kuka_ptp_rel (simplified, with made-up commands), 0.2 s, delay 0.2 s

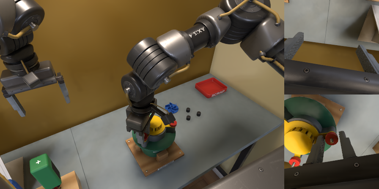R joints 121 -14 -99 94 -70 29 160, 401 99 960, 0 0 -100, -66 76 0, 31. L joints 143 29 -136 89 -77 44 136, 532 343 1087, 0 0 -100, 0 100 0, 110. Torso joints 625. Camera 70 231 1432, 71 -29 -65, -41 -91 -4

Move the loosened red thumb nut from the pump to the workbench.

R: PTP_REL {A1 2.12, A2 -0.19, A3 -2.84, A4 0.55, A5 4.14, A6 1.64, A7 -24.11}
R: GRIP(0.4)
L: PTP_REL {A1 -0.12, A2 -0.18, A3 -0.02, A4 -0.20, A5 0.01, A6 0.06, A7 -0.05}
